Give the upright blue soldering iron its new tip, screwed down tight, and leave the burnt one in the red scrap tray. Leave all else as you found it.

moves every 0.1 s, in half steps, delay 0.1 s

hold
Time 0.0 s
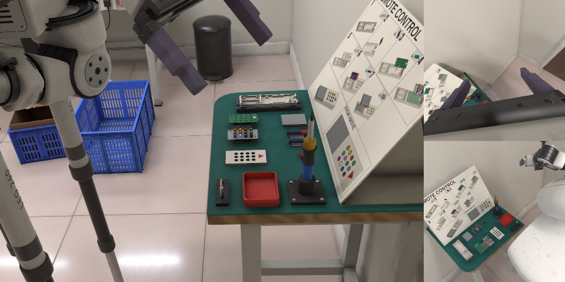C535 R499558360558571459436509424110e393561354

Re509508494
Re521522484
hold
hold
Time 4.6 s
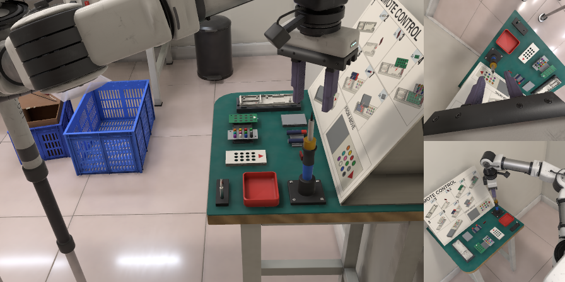C535 R531601403500600500423500564042e449554368

R499564496e501534485
R500562500e500530488
R500552500
R500542500
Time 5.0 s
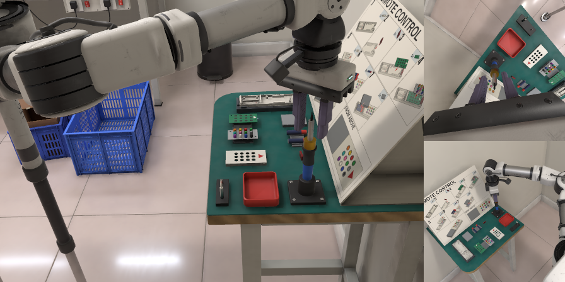C535 R531614403500600500423500564032e449560366

R500522500
R500508500500500500503
hold
R500500500500500500468
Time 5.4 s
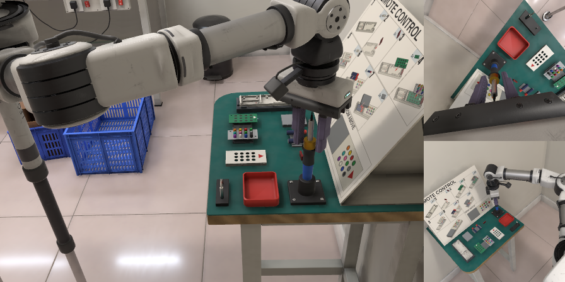C535 R531619403500600500423500564032e450563365

hold
hold
hold
hold
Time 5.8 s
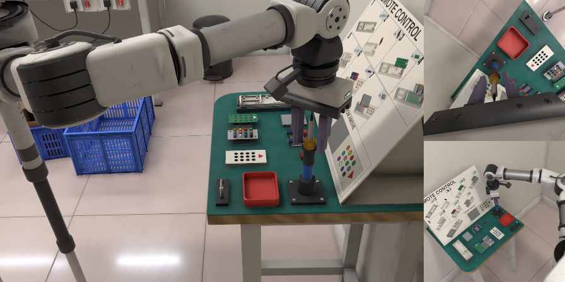C535 R531619403500600500423500564035e450563365

hold
hold
hold
R500500500500456500500
R500500500500412500500
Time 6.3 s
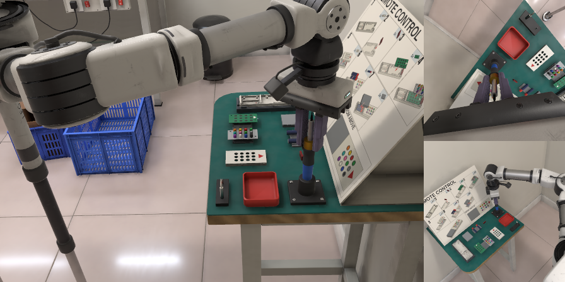C535 R531619403500600500423500564020e450563365

R500500500502392500500
R500500500500392500500
R500500500500390500500
R500500500500390500500
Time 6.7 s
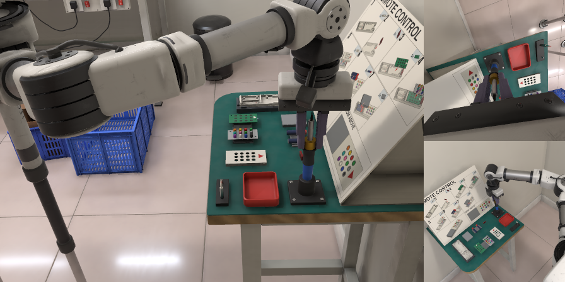C535 R531619403500600500400500501019e450566364

R500500500500390500500
R500500500500390500500
R500500500500390500500
R498500500500392500500
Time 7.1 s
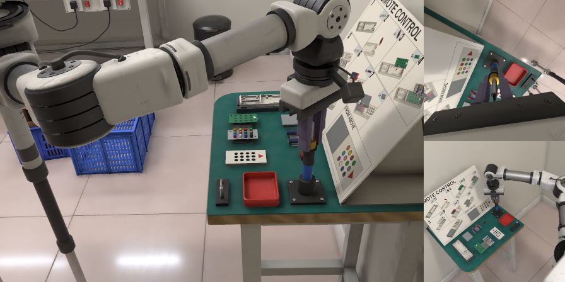C535 R531619403500600500429500430019e451569364

R498500500500392500500
R498500500500390500500
R498500500500390500500
R498500500500390500500
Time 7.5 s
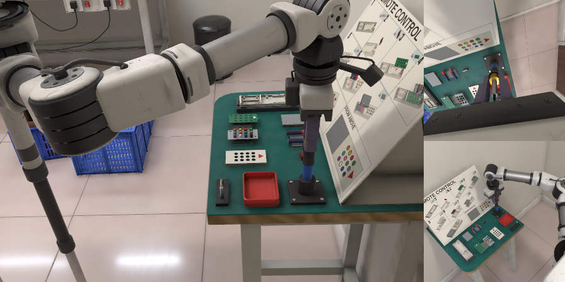C535 R531619403500600500499500400019e451571363

R498500500500390500500
R498500498500392500500e502518498
R500500498500392500500
R500500498500390500500
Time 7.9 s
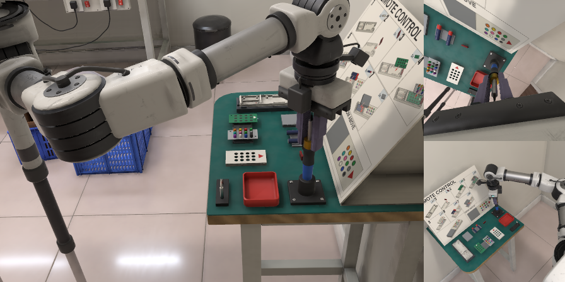C535 R531619403500600500570500429019e452574363

R500500498500390500500
R500500498500392500500
R500500498500392500500
R500500498500390500500
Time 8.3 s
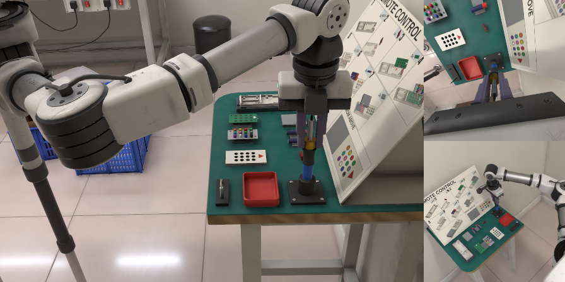C535 R531619403500600500600500499019e452576363

R500500498500390500500e496486499
R500500498500390500500
R500500498500392500500
R500500498500392500500
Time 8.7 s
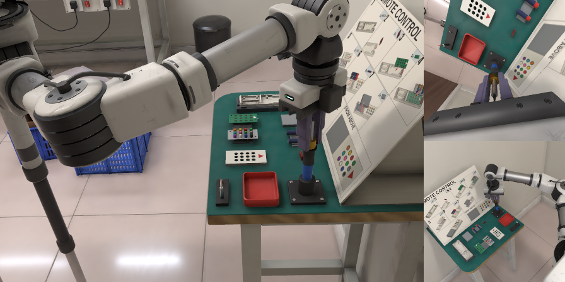C535 R531619403500600500571500570019e452575363

R500500500500390500500
R500500500500398500500
R502500500500434500500
R500500500500474500500
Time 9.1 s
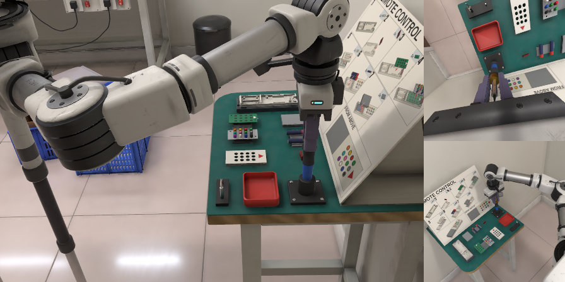C535 R531619403500600500503500600019e452577363

hold
hold
R500500500500500500515
R500500500500500500509
hold
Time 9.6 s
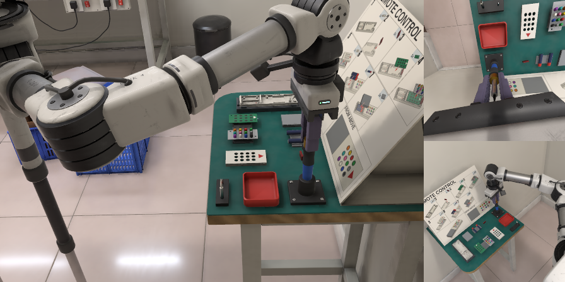C535 R531619403500600500491500600019e452577363

hold
hold
hold
R500500500500524500500
R500500500500566500500
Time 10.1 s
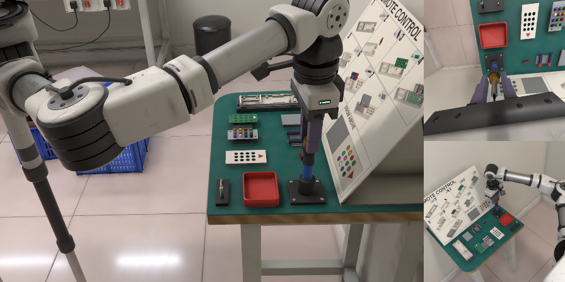C535 R531619403500600500491500600028e452577363

R500500500500596500500
R500500500500608500500
R500500500500610500500
R500500500500610500500
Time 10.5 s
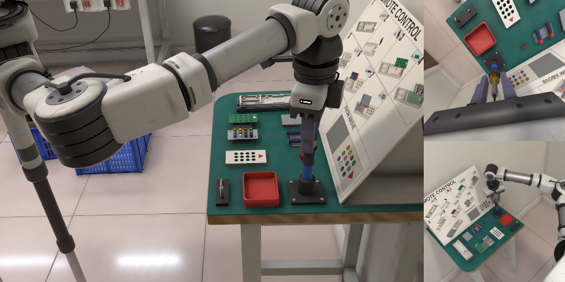C535 R531619403500600500548500588028e452575363

R500500500500608500500
R500500500500608500500
R500498500502610500500
R500500500502610500500
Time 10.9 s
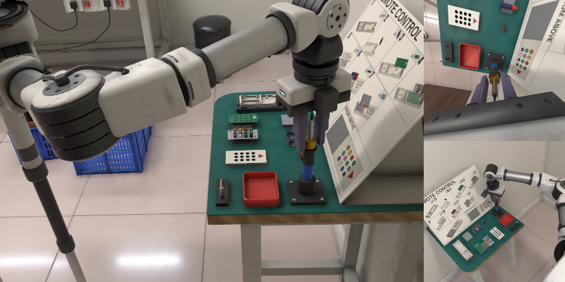C535 R531619403500600500596501528028e451573363

R500500500500608500500
R500500500500608500500
R500500502500610500500
R500500500500610500500
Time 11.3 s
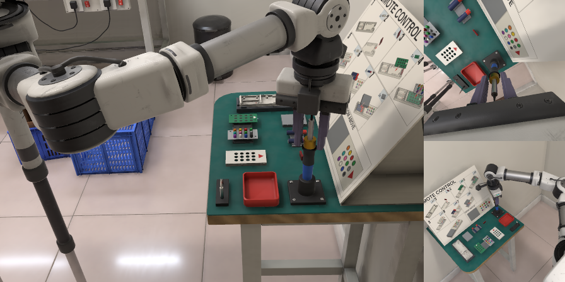C535 R531619403500600500588500452028e451570363

R500500500500608500500
R500500500500608500500
R500500500500610500500
R500500500500610500500
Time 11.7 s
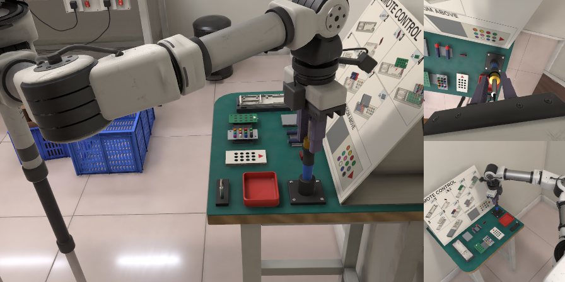C535 R531619403500600500528500404028e450566364

R500500500500610500500
R500500500500608500500e499486504
R500498500500608500500
R500500500502610500500
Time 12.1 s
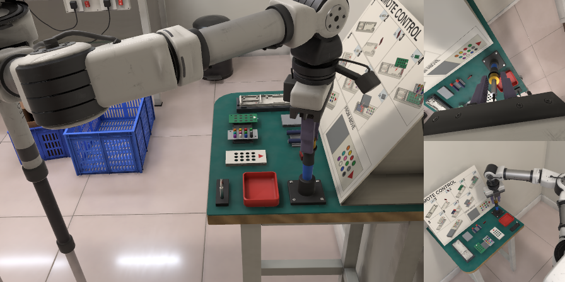C535 R531619403500600500452500412028e449563365

R500500500500610500500
R500500500500610500500
R500500500500586500500
R500500500500544500500
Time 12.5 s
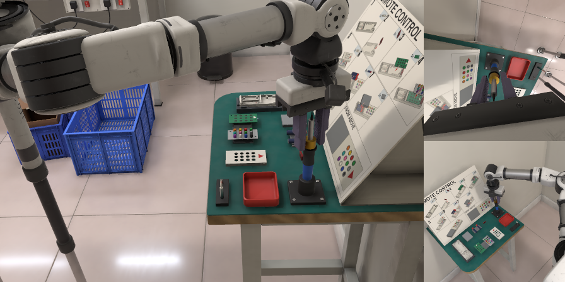C535 R531619403500600500404500472028e449558366

hold
hold
R500500500500500500472
hold
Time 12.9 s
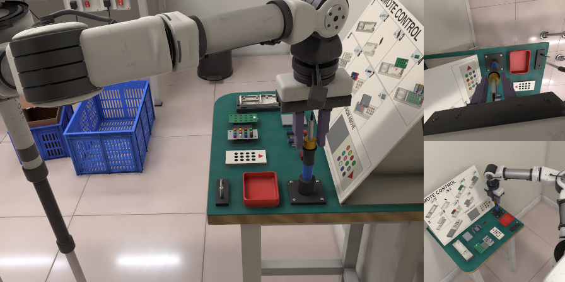C535 R531619403500600500400500492028e449557366

hold
hold
hold
hold
R498500500500476500500
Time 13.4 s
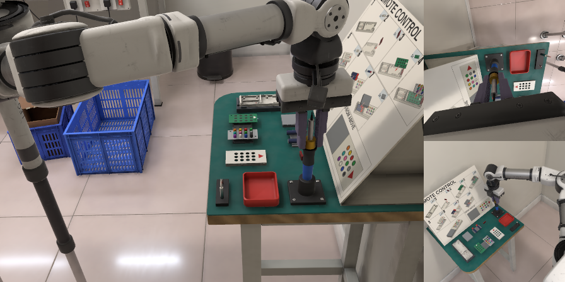C535 R531619403500600500400500492019e449557366

R498500500500434500500
R498500500500402500500
R500500500500390500500
R500500500500390500500
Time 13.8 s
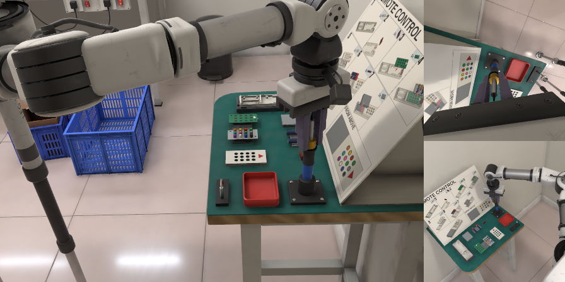C535 R531619403500600500416500446019e449559366

R500500500500390500500
R500500500500390500500
R500498500500390500500
R500498500500392500500
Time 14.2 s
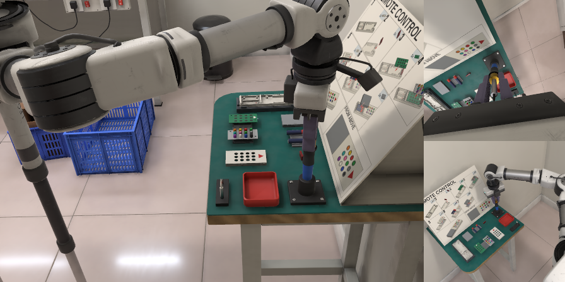C535 R531619403500600500480500402019e449564364

R500498500500392500500
R500498500500390500500
R500498500500390498500
R500498500500390498500
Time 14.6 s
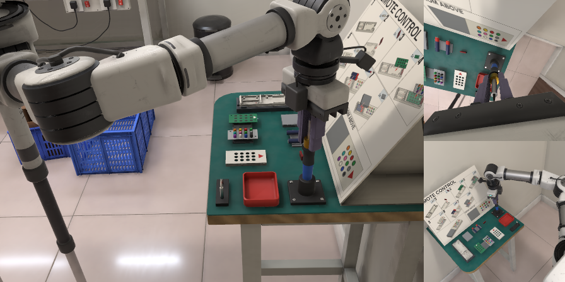C535 R531619403500600500555500416019e450567364

R500498500500390500500
R500498500500390500500
R500498500500392498500
R498498500500392498500
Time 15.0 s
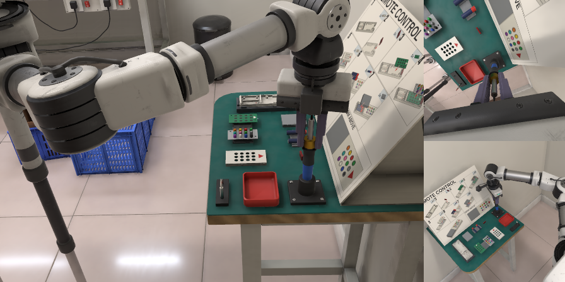C535 R531619403500600500598500480019e451570363

R498498500500390498500
R498498500500390500500
R498498500500390500500
R498498500500390500500
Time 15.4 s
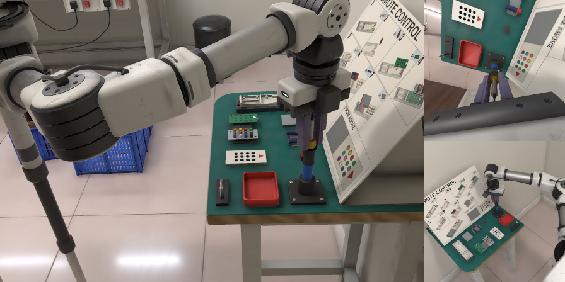C535 R531619403500600500584500555019e451573363

R498498500500392500500
R498498500500392498500
R498498500500390498500
R498498500500414500500
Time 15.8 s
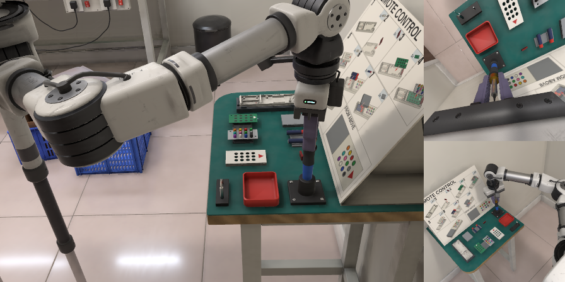C535 R531619403500600500521500598019e452575363

R498498500500456500500
hold
hold
R498500500500500500514
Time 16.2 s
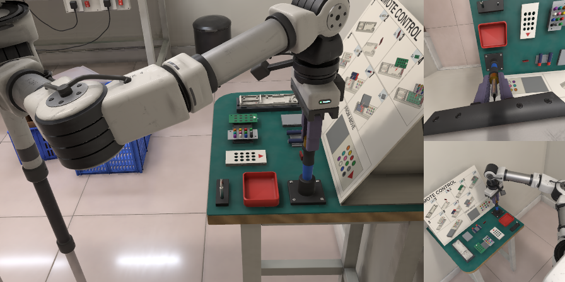C535 R531619403500600500491500600019e452576363

R498500500500500500509
hold
hold
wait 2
R500500500500508500500
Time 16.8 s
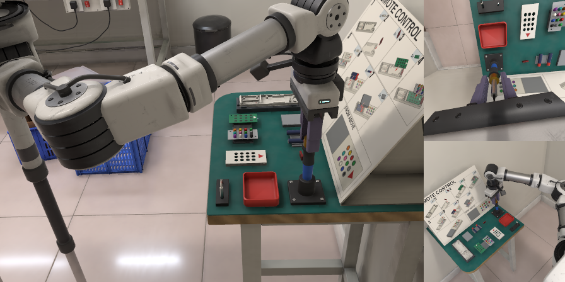C535 R531619403500600500491500600028e452576363

R500500500500544500500
R500500500500584500500
R500500500500606500500
R500500500500608500500e500498500
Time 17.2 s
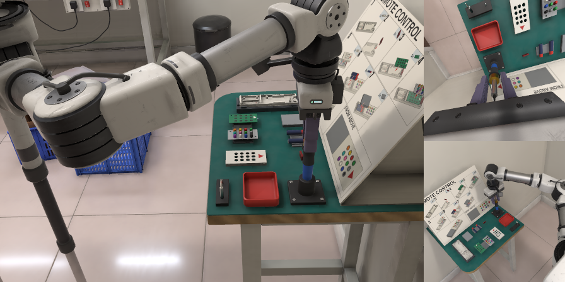C535 R531619403500600500521500598028e451575363

R500500500500608500500
R500500500502610500500
R500500500502610500500
R500500500500610500500
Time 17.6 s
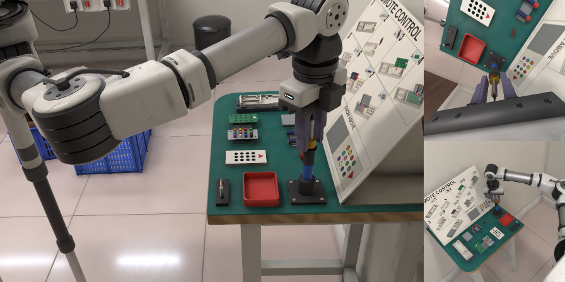C535 R531619403500600500584500555028e451574363

R500500500500608500500
R500500500502608500500
R500500500502610500500
R500500500500610500500
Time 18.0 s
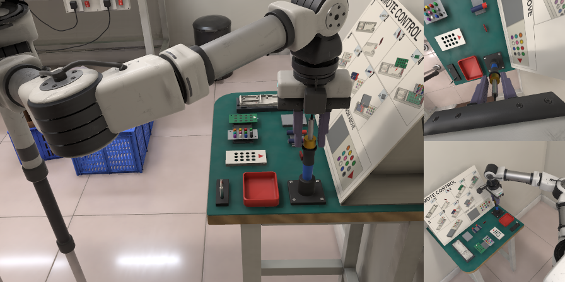C535 R531619403500600500598500480028e451571363

R500498500500610502500
R500500500500608502500
R502500500500608500500
R500500502500610500500
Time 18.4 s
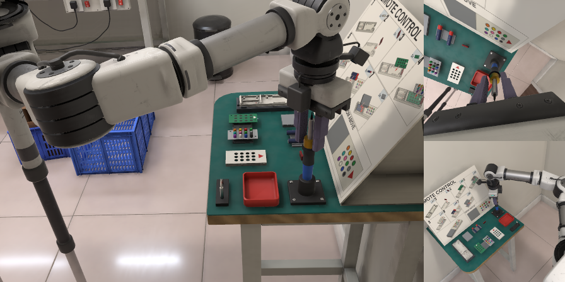C535 R531618403499600500554500416028e450568364

R500500500500610500500
R500500498500610500500
R500500500500608500500
R500500500500608500500
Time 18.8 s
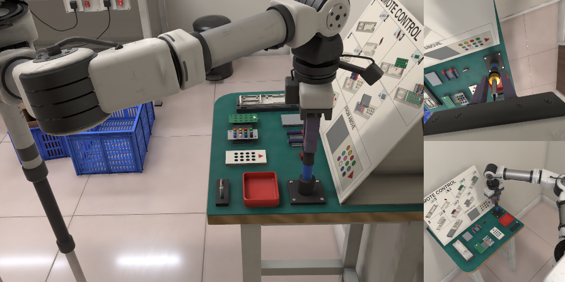C535 R531619403500600500479500402028e450564364

R500498500500610500500
R500500500500610500500e497484505
R500500500500610500500
R500500502500602500500
